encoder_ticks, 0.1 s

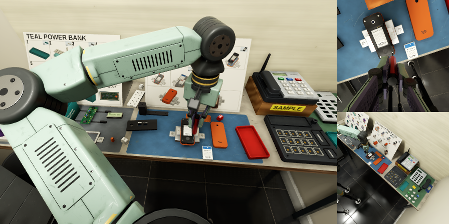R joints -57 107 68 124 63 98 129, 578 -60 944, 0 0 -100, -36 -93 0, 12. Torso joints 588. Base. Head 4 45. Camera 237 5 1320, 70 5 -71, 6 -100 0
1399,3267,2821,3457,2767,3160,3519,12,588,0,0,2048,2090,2562

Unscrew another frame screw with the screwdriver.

1380,3311,2844,3458,2747,3115,3213,0,587,0,0,2048,2089,2562
